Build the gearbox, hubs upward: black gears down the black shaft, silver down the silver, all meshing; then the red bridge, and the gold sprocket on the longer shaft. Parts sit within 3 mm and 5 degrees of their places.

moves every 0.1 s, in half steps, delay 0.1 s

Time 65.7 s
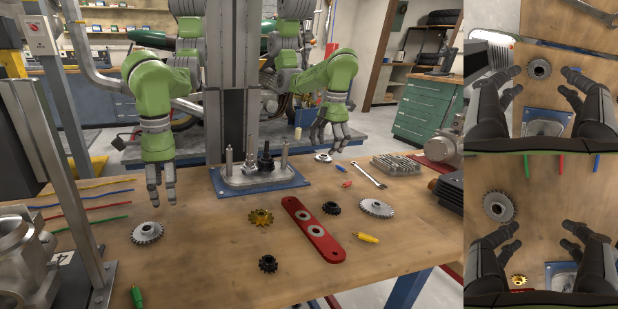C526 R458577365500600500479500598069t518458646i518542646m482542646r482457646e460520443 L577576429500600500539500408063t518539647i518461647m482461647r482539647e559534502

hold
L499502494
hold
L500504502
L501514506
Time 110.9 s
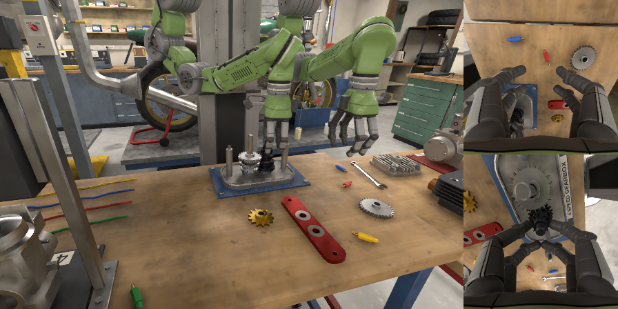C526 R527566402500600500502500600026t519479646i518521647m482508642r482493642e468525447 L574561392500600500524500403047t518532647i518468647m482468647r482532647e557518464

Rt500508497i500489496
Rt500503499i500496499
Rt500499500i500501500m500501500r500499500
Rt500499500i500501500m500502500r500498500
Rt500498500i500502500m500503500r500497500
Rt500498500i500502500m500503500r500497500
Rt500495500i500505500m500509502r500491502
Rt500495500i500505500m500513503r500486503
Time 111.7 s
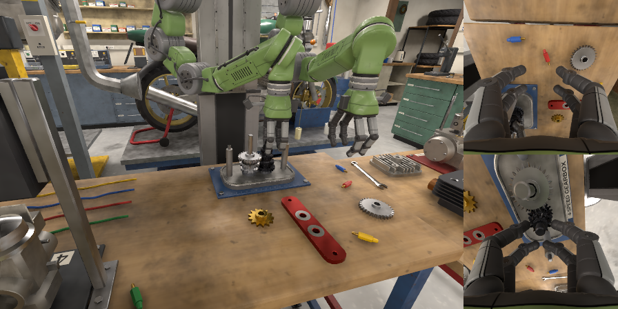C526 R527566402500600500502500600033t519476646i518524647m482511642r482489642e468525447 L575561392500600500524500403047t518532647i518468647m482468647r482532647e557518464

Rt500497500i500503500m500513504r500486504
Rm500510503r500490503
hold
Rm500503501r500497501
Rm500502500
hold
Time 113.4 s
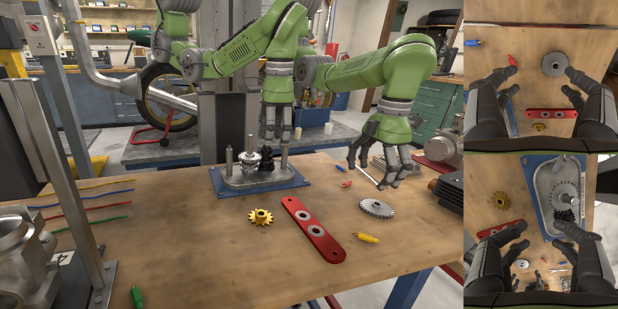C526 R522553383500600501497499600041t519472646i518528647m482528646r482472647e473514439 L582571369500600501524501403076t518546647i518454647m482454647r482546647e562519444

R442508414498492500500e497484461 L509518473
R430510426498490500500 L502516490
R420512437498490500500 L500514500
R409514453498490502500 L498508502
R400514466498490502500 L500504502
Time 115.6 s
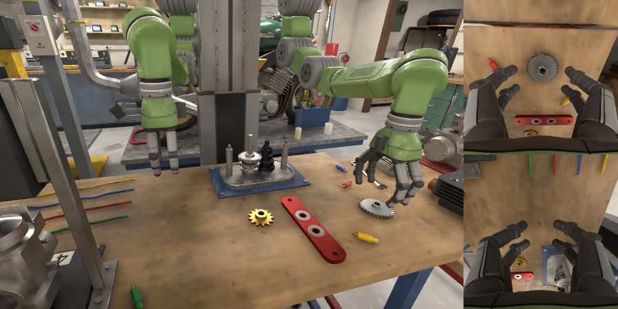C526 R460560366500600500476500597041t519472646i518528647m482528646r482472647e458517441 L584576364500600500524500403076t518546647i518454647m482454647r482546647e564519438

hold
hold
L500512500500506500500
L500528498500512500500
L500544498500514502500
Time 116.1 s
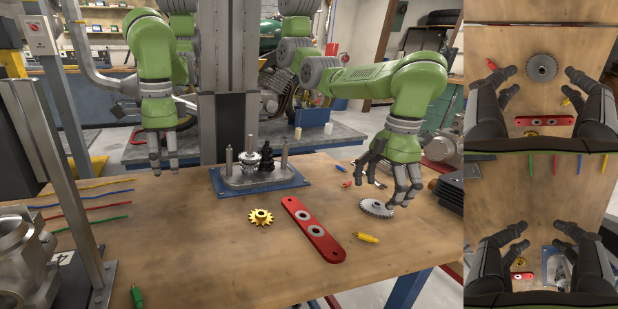C526 R460560366500600500476500597041t519472646i518528647m482528646r482472647e458517441 L584578363500600500521500402076t518546647i518454647m482454647r482546647e564519438

L502550498498512500500
L502542500
L500524500498502500500
L500510502
hold
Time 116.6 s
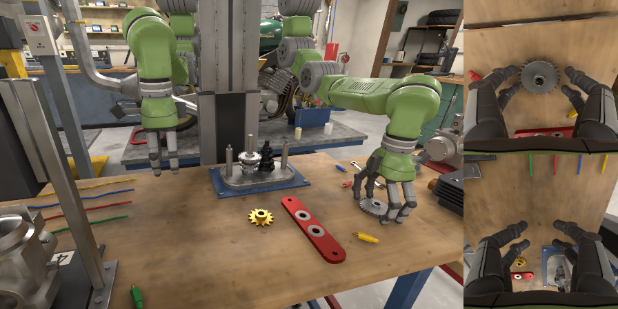C526 R460560366500600500476500597041t519472646i518528647m482528646r482472647e458517441 L584587362500600500514500401077t518546647i518453647m482453647r482546647e564523437

hold
Lt500497500i500503500m500503500r500498500
Lt500492500i500509500m500509500r500492500
Lt500488500i500512500m500512500r500489500
Lt500488500i500512500m500512500r500488500
Lt500500499i500501500m500507500r500493500
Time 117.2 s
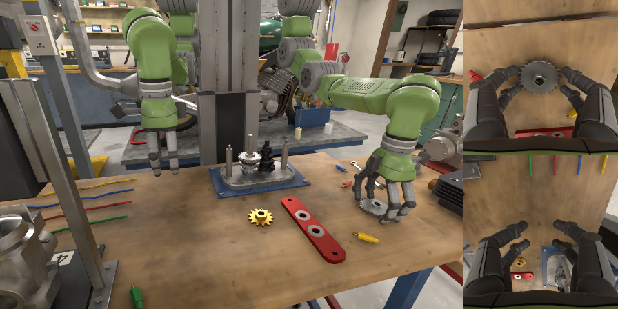C526 R460560366500600500476500597041t519472646i518528647m482528646r482472647e458517441 L584587362500600500514500401066t518539647i518457646m482459646r482542647e564523437

Lt500495498i500509499m500509499r500496499
Lt500489498i500517498m500517498r500488498
Lt500484497i500523496m500524495r500482496
Lm500523496
Lr500483497
Li500520497
Lm500521496
hold
L499504504
L497494504
L493478507
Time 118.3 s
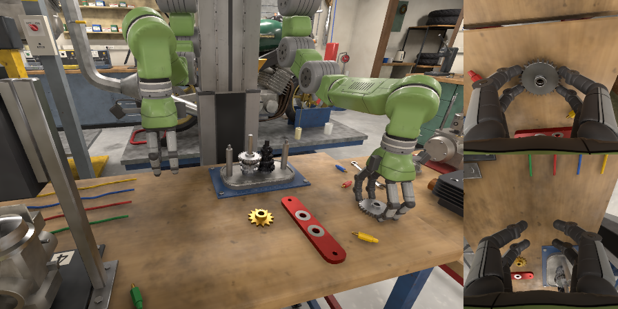C526 R460560366500600500476500597041t519472646i518528647m482528646r482472647e458517441 L584587362500600500514500401058t519536646i518462646m482462646r482536646e564523437

L477454514
L460434521
L435434535500498500500
L417442542
L411450545502496500500
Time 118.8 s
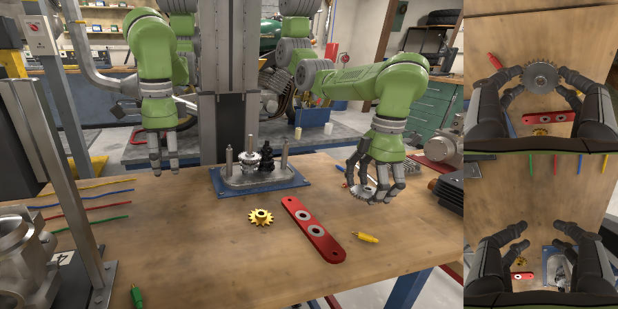C526 R460560366500600500476500597041t519472646i518528647m482528646r482472647e458517441 L576576367500600499514499401058t519536646i518462646m482463646r482536646e560521443

L411454545
L411456545502496502500
L411456545
L411454545502498500500
L410454547502496500500
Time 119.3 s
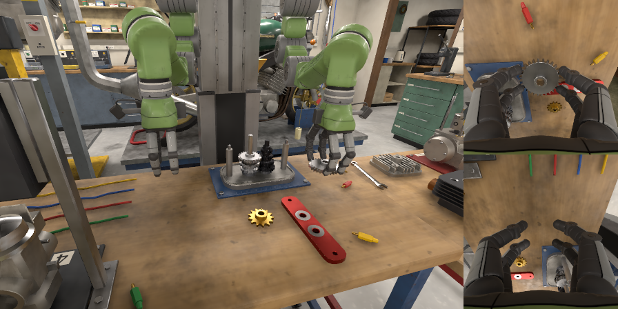C526 R460560366500600500476500597041t519472646i518528647m482528646r482472647e458517441 L552564378500600499517499401058t519536646i518462646m482463646r482536646e553520454

L411454545
L411454545
L408456547500496502500
L410462547
L413472545502498500500
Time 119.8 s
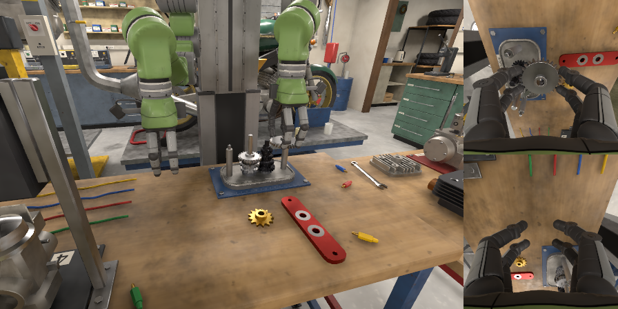C526 R460560366500600500476500597041t519472646i518528647m482528646r482472647e458517441 L528553390500600499520499402058t519536646i518462646m482463646r482536646e548515461

L420480540502498500500
L441490532
L464498520
L484504511
L495506505
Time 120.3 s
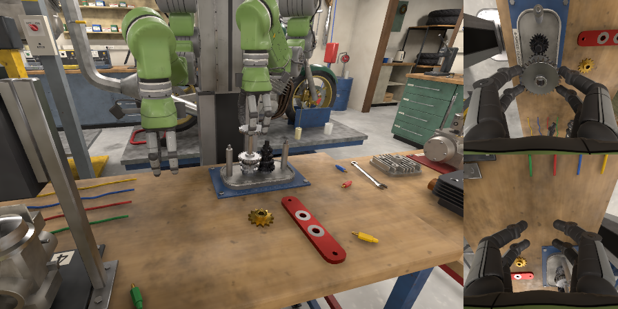C526 R460560366500600500476500597041t519472646i518528647m482528646r482472647e458517441 L511549399501600500521499402058t519536646i518462646m482463646r482536646e544513463

hold
hold
L502498502
hold
hold
L500498502500498500500
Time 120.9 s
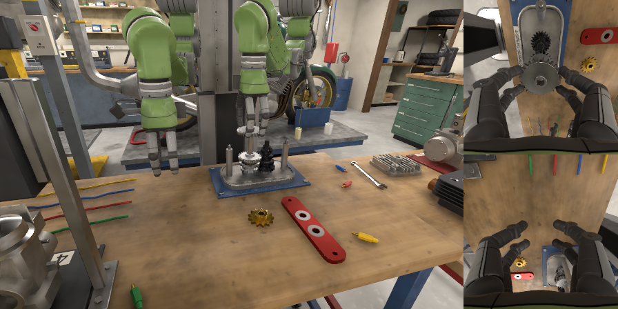C526 R460560366500600500476500597041t519472646i518528647m482528646r482472647e458517441 L510551399500600500521500402058t519536646i518462646m482463646r482536646e544514463

hold
hold
L504504503
L504512503
L504524503
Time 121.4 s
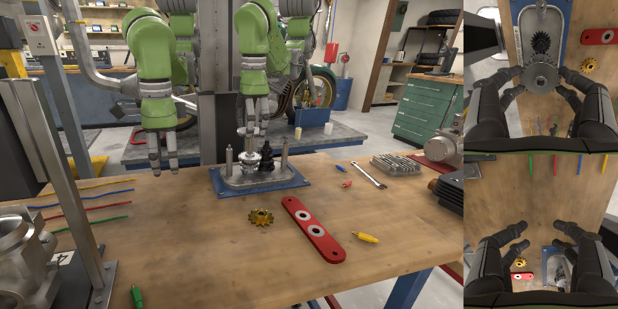C526 R460560366500600500476500597041t519472646i518528647m482528646r482472647e458517441 L510552399500600500522500402058t519536646i518462646m482463646r482536646e544515463

L502532502
L502540502e505518507
Re501506496 L502542502e503504505
L502540502t500506503i500494502m500493503r500506502
L502532502
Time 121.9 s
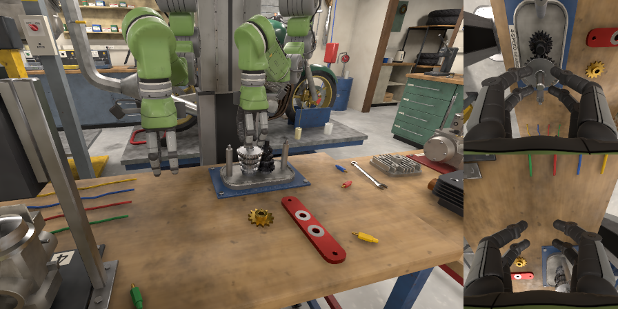C526 R460561366500600500476500597041t519472646i518528647m482528646r482472647e458517441 L510561399500600500522500402026t519522644i518480643m482481643r482521644e545519464

L502518502t500507502
hold
Li500497501m500496501r500503501
L500500502
Li500496501m500495501r500503501
L502500502r500503501
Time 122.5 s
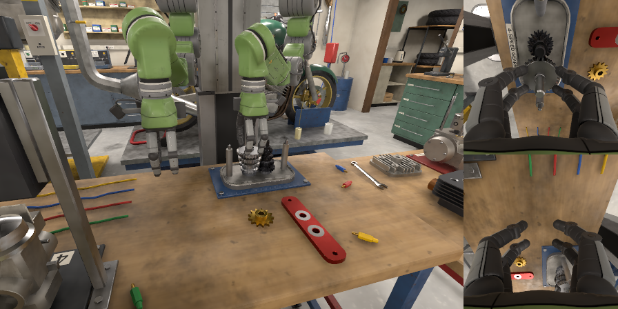C526 R460561366500600500476500597041t519472646i518528647m482528646r482472647e458518441 L510564399500600500522500402044t519531646i518471646m482471646r482530646e545521464

Li500497501
Li500497501r500501500
Lt500501500i500496501m500496501r500501500
Lt500507500i500490500m500490500r500506499
Lt500512500i500483500m500484500r500511500
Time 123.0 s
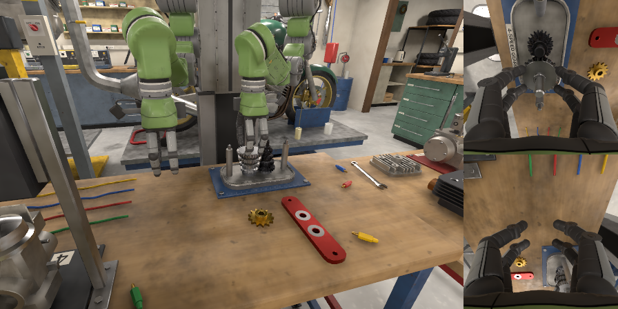C526 R460560366500600500476500597041t519472646i518528647m482528646r482472647e458518441 L510564399500600500522500402047t519531646i518468647m482468647r482532647e545521464

Lt500512500i500484499m500487499r500511500
Li500494499m500495499
hold
Li500502500
Li500502500
hold
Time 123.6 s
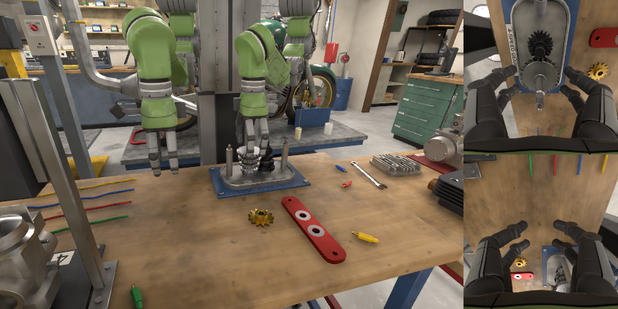C526 R460560366500600500476500597041t519472646i518528647m482528646r482472647e458518441 L510564399500600500522500402075t519545646i518454646m482454646r482544647e545521465

hold
L500486502
L502470500500502500500t500497500i500503500m500503500r500498499
L505450493500508500500t500495500i500505500m500506500r500495499
L511440484500516500500t500495500i500505500r500495500
L517450473500524500500t500495500i500505500m500505500r500495500e494470477
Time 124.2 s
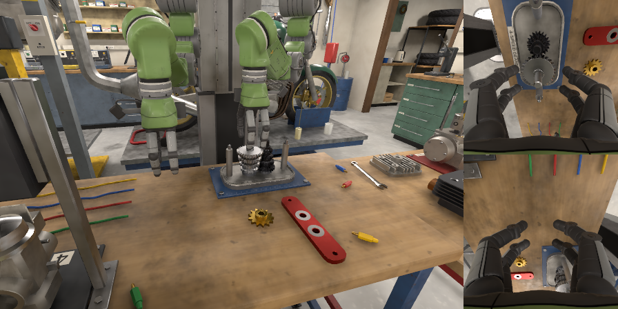C526 R460560366500600500476500597041t519472646i518528647m482528646r482472647e458518441 L511556397500600500518500402067t519541647i518458646m482458646r482541646e545517464

L522472465500532500500t500497500i500504500m500504500r500496500e495486471
L526490460500536500500t500492499i500511499m500511499r500489499e497494471
L526500460500536500500t500498500i500502500m500502500r500498500e499496471
L525508462498536500500t500501501m500499501r500502501
L525512462498536500500t500503501
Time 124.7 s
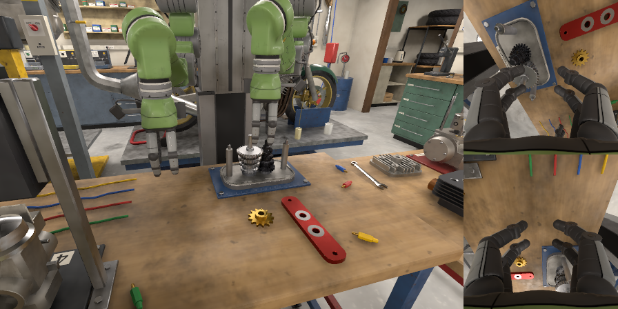C526 R460561366500600500476500597041t519472646i518528647m482528646r482472647e458518441 L517552387500600500488500401053t519535646i518466646m482466646r482533646e544512456

L525516462498536500500
L524518460498536500500r500501500
L526522460500536500500
L526522460500534502500
L526524460498534502500
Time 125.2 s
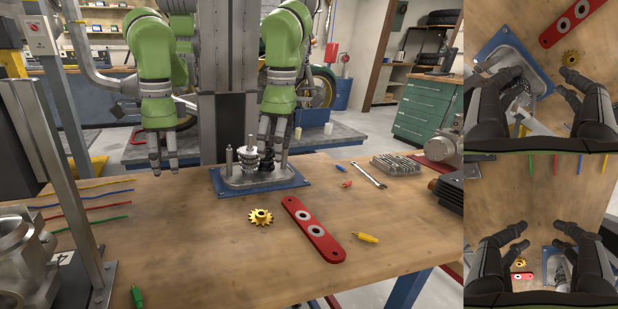C526 R460560366500600500476500597041t519472646i518528647m482528646r482472647e458518441 L523557376500600501455501410057t519537647i518464646m482463647r482537647e544512448

L525524462498536500500
L525522462498536500500
L525522462498536500500
L525524462498536500500
L526524460498536500500
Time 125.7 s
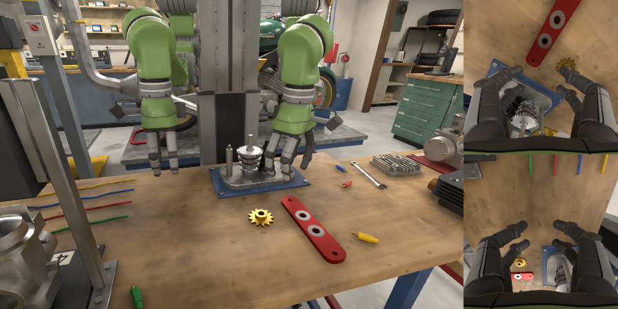C526 R460560366500600500476500597041t519472646i518528647m482528646r482472647e458518441 L530563365500600501428500430057t519537647i518464646m482463647r482537647e545512440

L526522460498536502500
L526522460498536502500
L525522462498536500500
L523522463498534500500
L520524469498528500500
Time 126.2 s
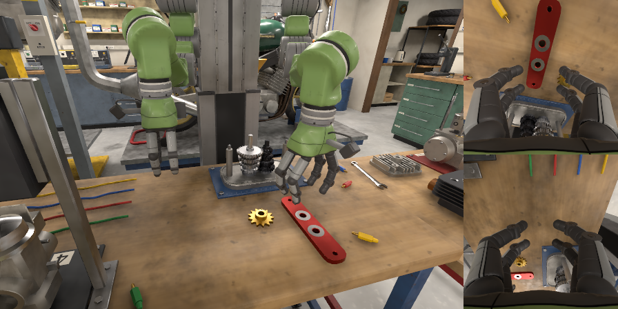C526 R460560366500600500476500597041t519472646i518528647m482528646r482472647e458518441 L536570354500600501409500458057t519537647i518464646m482463647r482537647e546511431

L516524477498522500500
L508520487498512500500
L504514499
L501510504
hold
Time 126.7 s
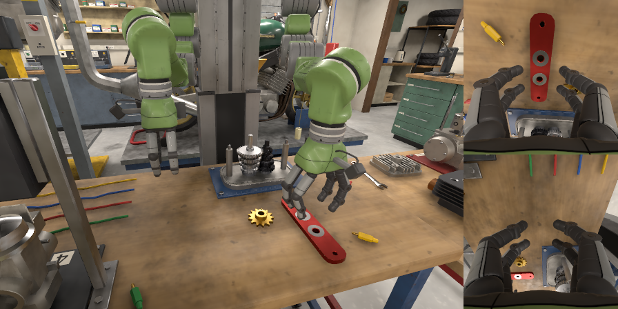C526 R460561366500600500476500597041t519472646i518528647m482528646r482472647e458518441 L539575349500600501405500470057t519537647i518464646m482463647r482537647e547510426

L500500502
hold
hold
hold
L502512502500502500500
L502526502500504500500
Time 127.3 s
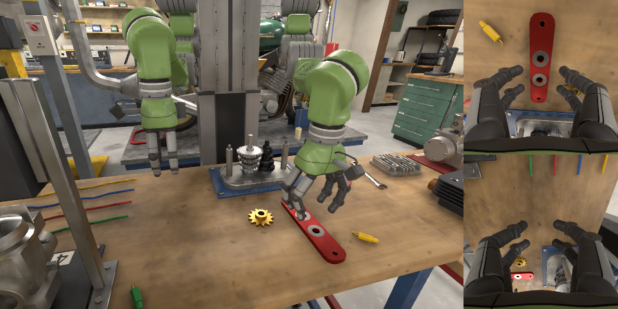C526 R460561366500600500476500597041t519472646i518528647m482528646r482472647e458518441 L539576349500600500405500470057t519537647i518464646m482463647r482537647e547511426

L502540502500504500500
L502546502500504500500
L502538502
L502522502
L502510502498500502500
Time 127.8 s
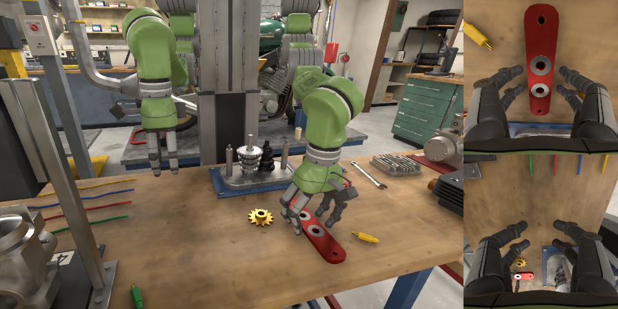C526 R460561366500600500476500597041t519472646i518528647m482528646r482472647e458518441 L539587349500600501404500473057t519537647i518464646m482463647r482537647e547514425

hold
hold
Lt500497500i500503501m500503500r500497500
Lt500491500i500508501m500508500r500492500
Lt500487500i500512500m500512500r500488500
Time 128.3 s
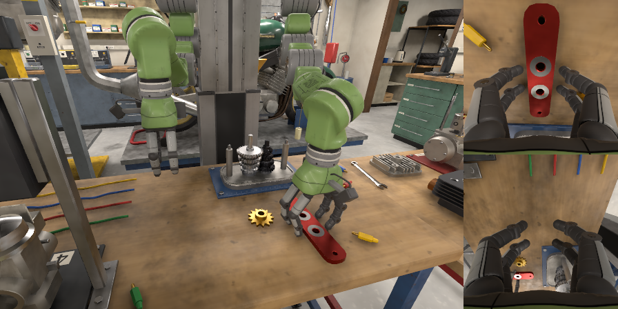C526 R460560366500600500476500597041t519472646i518528647m482528646r482472647e458518441 L539587349500600500404500473055t519535647i518464647m482464647r482536647e547515425

Lt500487500i500512500m500512500r500488500
Lt500498500m500507500r500497500
Lt500493497i500509497m500511497r500491497
Lt500485494i500520493m500522492r500480493
Lt500479492i500527490m500528489r500472489
hold
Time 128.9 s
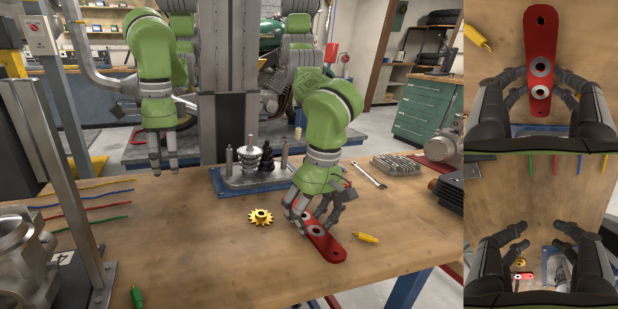C526 R460560366500600500476500597041t519472646i518528647m482528646r482472647e458518441 L539587349500600500404500473039t519526647i518471646m482472646r482527646e547515425

Lr500474490
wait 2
L499490506
L497474508500496500500
L493450515500486500500
L489436528500478500500
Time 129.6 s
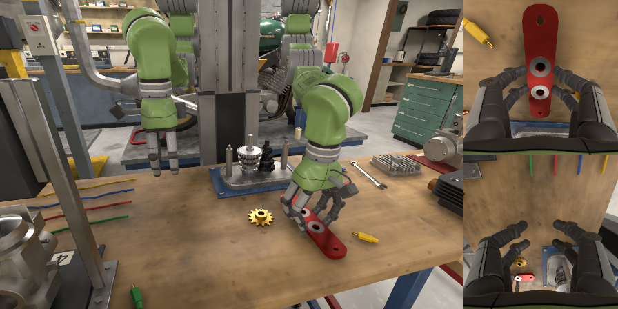C526 R460561366500600500476500597041t519472646i518528647m482528646r482472647e458518441 L539584349500600500404500471038t519526646i518472646m482472646r482526646e547514426

L485434540500470500500
L482442544500466500500
L482450544500464500500
L482454544502464500500
L482454544502464500500
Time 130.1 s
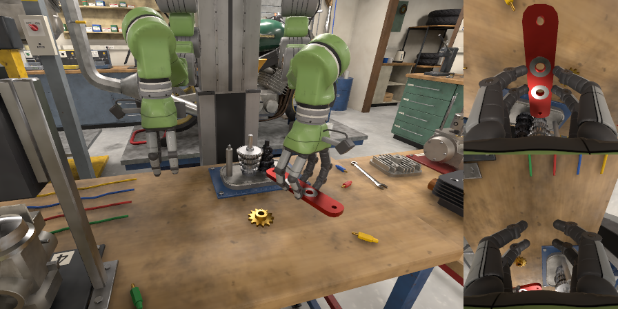C526 R460560366500600500476500597041t519472646i518528647m482528646r482472647e458518441 L535569360500600499417499445038t519526646i518472646m482472646r482526646e547514435

L482456545502464500500
L482458545502464500500
L482462545502464500500
L480466545500464500500
L482470545500464500500
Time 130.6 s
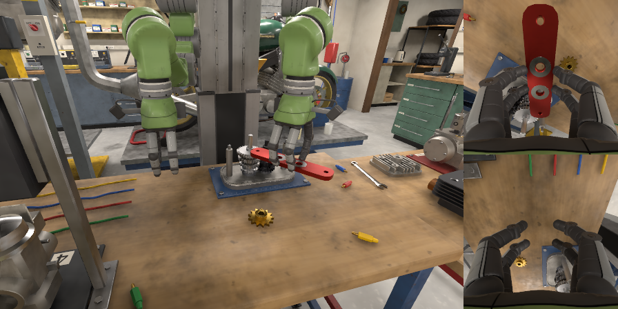C526 R460560366500600500476500597041t519472646i518528647m482528646r482472647e458518441 L530559371500600499439499421038t519526646i518472646m482472646r482526646e546513444

L482472544502464500500
L482474544502462500500
L480478543502462500500
L480480545502464500500
L482482545502466500500
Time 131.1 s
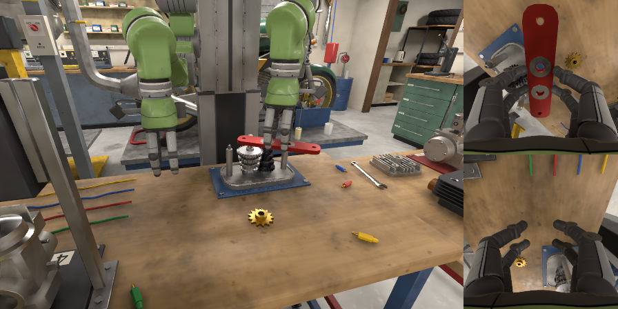C526 R460561366500600500476500597041t519472646i518528647m482528646r482472647e458518441 L525553382499600499469499405038t519526646i518472646m482472646r482526646e546513453

L482484545500464500500
L482488545500464500500
L482492544502464500500
L482494544502464500500
L482494542502466500500
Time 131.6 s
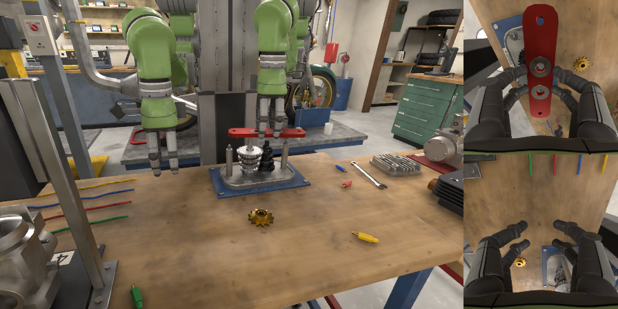C526 R460560366500600500476500597041t519472646i518528647m482528646r482472647e458518441 L520550394500600499502499400038t519526646i518472646m482472646r482526646e546514461

L485498538502472500500
L488502530500478500500
L494504519500486500500
L499506508
hold
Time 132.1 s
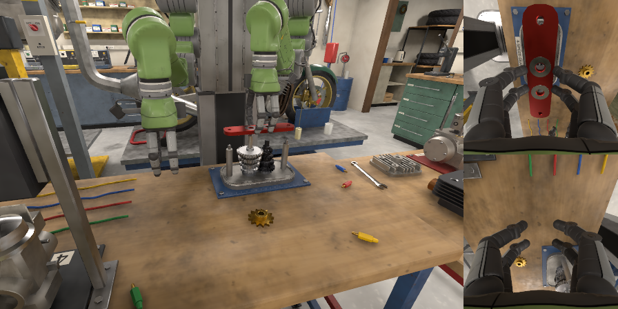C526 R460560366500600500476500597041t519472646i518528647m482528646r482472647e458518441 L517550401500600499523499403038t519526646i518472646m482472646r482526646e547515466

L500502500
hold
hold
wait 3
L501498504
hold
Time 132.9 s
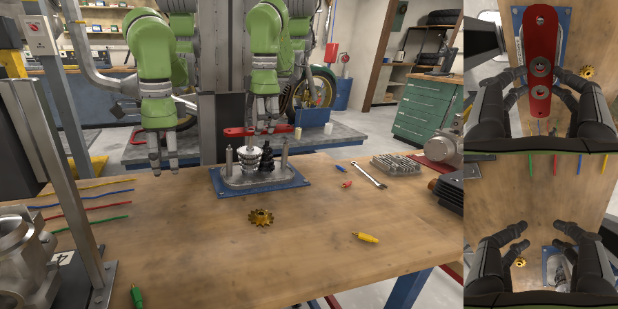C526 R460560366500600500476500597041t519472646i518528647m482528646r482472647e458518441 L517551401500600500522500403038t519526646i518472646m482472646r482526646e547516466

L502498502
hold
hold
L500504500
L498512500
L500524500
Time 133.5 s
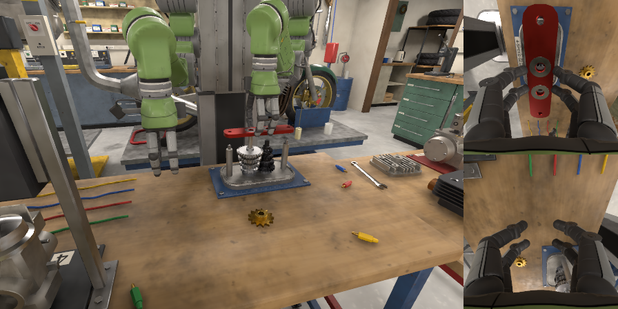C526 R460560366500600500476500597041t519472646i518528647m482528646r482472647e458518441 L517552401500600500522500403038t519526646i518472646m482472646r482526646e547517466

L500532500
L502532502e501516504
L502526502e503508507
L499520504e501504504
L499514504
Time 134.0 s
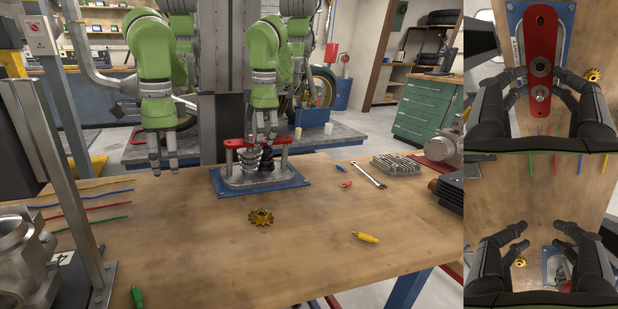C526 R460561366500600500476500597041t519472646i518528647m482528646r482472647e458518441 L517560400500600500522500403038t519526646i518472646m482472646r482526646e547521467

hold
L502500502
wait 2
L500500502t500485495i500520494m500521493r500480494
Lt500495499i500507499m500508499r500493499
Lt500501500i500499500m500499500r500501500
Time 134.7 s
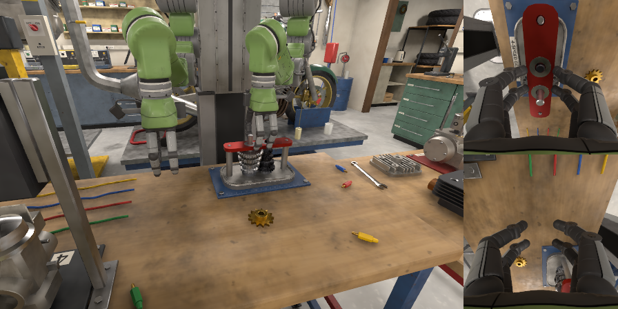C526 R460560366500600500476500597041t519472646i518528647m482528646r482472647e458518441 L516561400500600500522500402038t519526646i518472646m482472646r482526646e547522467

Lt500501500i500499500m500499500r500501500
Lt500501500i500498500m500498500r500501500
Lt500502500i500498500m500498500r500501500
Lt500506500i500495500m500495500r500505500
Li500496500r500505500
Li500498500m500498500
hold
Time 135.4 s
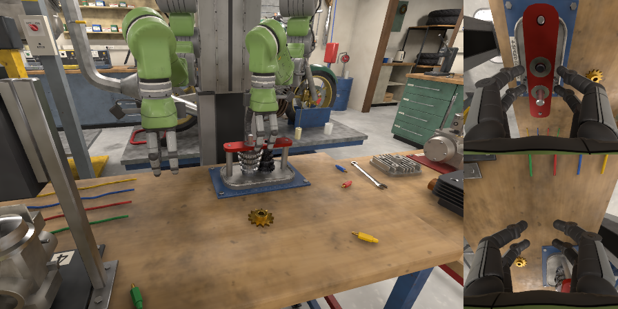C526 R460560366500600500476500597041t519472646i518528647m482528646r482472647e458518441 L516561400500600500522500403052t519534647i518466646m482466646r482533646e547522467

L502498502
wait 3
L500486502
L500470498500498500500t500503500i500498500m500497500r500503500
L499452486t500505500i500496500m500495500r500505500
L498444467500496500500
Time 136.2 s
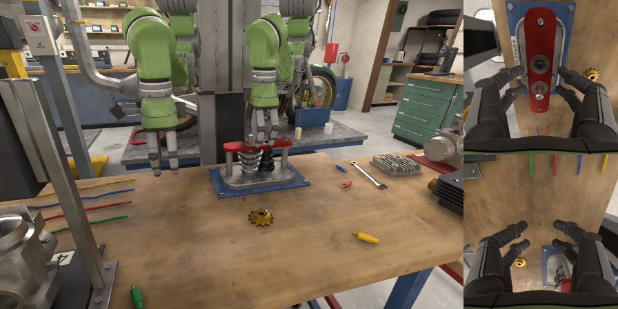C526 R460560366500600500476500597041t519472646i518528647m482528646r482472647e458518441 L516557400500600500523500403054t519535647i518465646m482465646r482535646e547520467

L497460438500492500500
L496486412500490500500
L495516402500488500500e476488418
L495542404498488500500e481496427
L494560409498490500500
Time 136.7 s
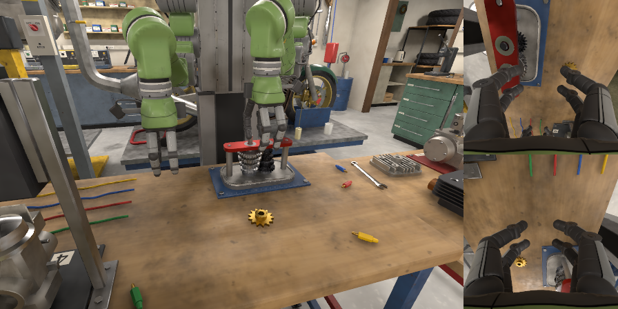C526 R460560366500600500476500597041t519472646i518528647m482528646r482472647e458518441 L515553380500600501531501405061t519539647i518462646m482462646r482538646e542513450

L494568418496490501500
L495566424496490501500
L496564430496492501500
L497550447496494501500
L499540469496496501500
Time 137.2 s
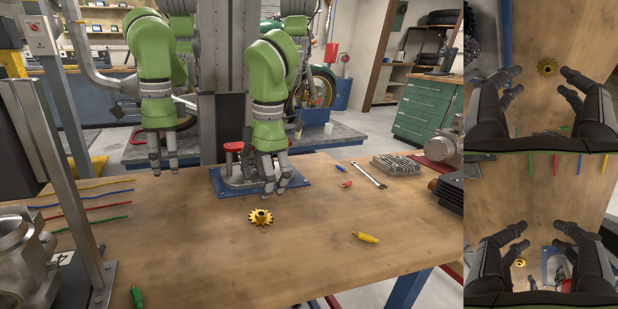C526 R460560366500600499476500597041t519472646i518528647m482528646r482472647e458518441 L514570359500600501538501408061t519539647i518462646m482462646r482538646e538515432

L500528488
L500520500
L500510502
L502506502
hold
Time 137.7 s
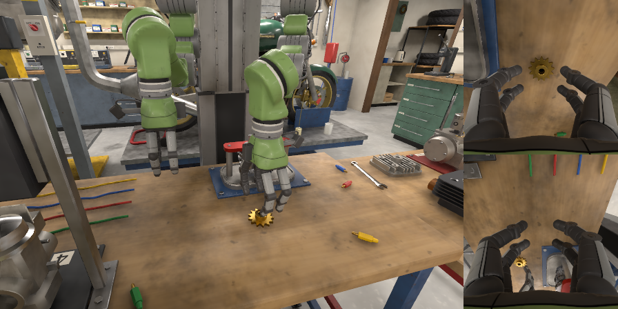C526 R460560366500600500476500597041t519472646i518528647m482528646r482472647e458518441 L514576356500600500540500408061t519539647i518462646m482462646r482538646e537517429

hold
hold
hold
L502510502500498500500
L502524502
L502538500500498500500
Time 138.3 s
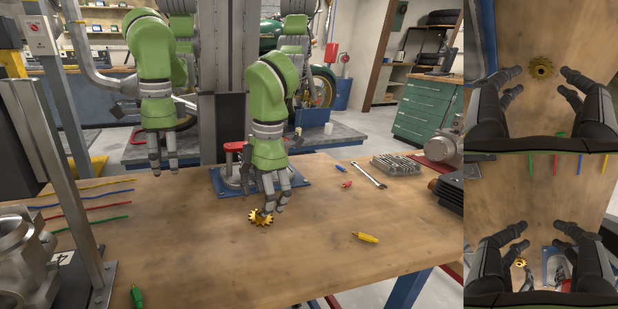C526 R460560366500600500476500597041t519472646i518528647m482528646r482472647e458518441 L514577355500600500540500408061t519539647i518462646m482462646r482538646e537518429

L502544500
L500536502
L500522502
L502510502
hold
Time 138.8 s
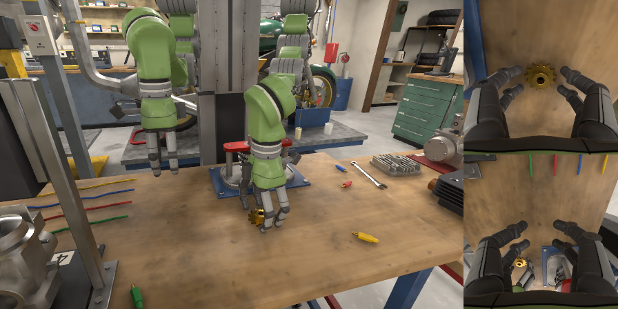C526 R460561366500600500476500597041t519472646i518528647m482528646r482472647e458518441 L514587355500600500541500409061t519539647i518462646m482462646r482538646e537521429

hold
Lt500497500i500503500m500503500r500497500
Lt500492500i500508500m500508500r500492500
Lt500488500i500512500m500512500r500488500
Lt500488500i500512500m500512500r500488500
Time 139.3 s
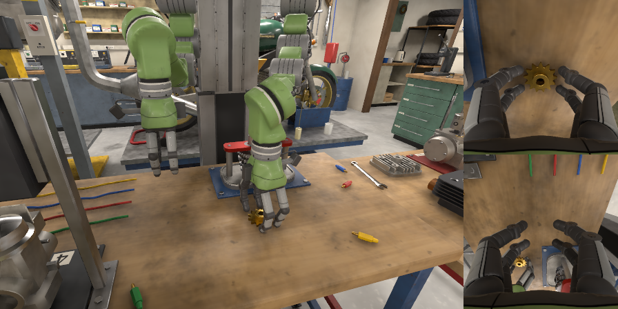C526 R460561366500600500476500597041t519472646i518528647m482528646r482472647e458518441 L514587355500600500541500409051t519533647i518466646m482466646r482534646e537521429

Lt500488500i500508500m500512500r500488500
Lt500501499i500499500m500512500r500488500
Lt500497499i500503499m500501500r500498500
Lt500492497i500512497m500508497r500494497
Lr500494497
